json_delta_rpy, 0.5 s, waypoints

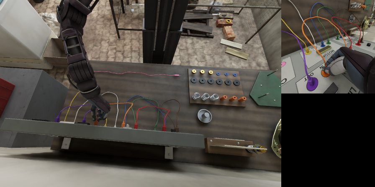R 574 -259 218, 74 -33 -59, -1 87 -50, 0, tips 14 31 104, 14 46 105, 6 37 58, -8 34 52, -17 33 47. Base. Camera 651 -64 739, -36 -6 -93, -9 100 -3

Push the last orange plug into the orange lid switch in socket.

{"arm": {"position": {"x": 5.5, "y": -2.3, "z": 0.8}, "rotation": {"roll": 0.0, "pitch": -0.3, "yaw": 0.0}, "thumb": {"thumb_x": -1.2, "thumb_y": 7.0, "thumb_z": -2.3}, "index": {"index_x": 0.9, "index_y": -6.9, "index_z": -2.3}, "middle": {"middle_x": 0.0, "middle_y": 0.0, "middle_z": -2.1}, "ring": {"ring_x": 0.0, "ring_y": 0.0, "ring_z": -2.2}, "little": {"little_x": -0.1, "little_y": 0.0, "little_z": -2.2}}, "base": {"forward": 0.2, "left": 0.0, "turn_left": 0.0}}
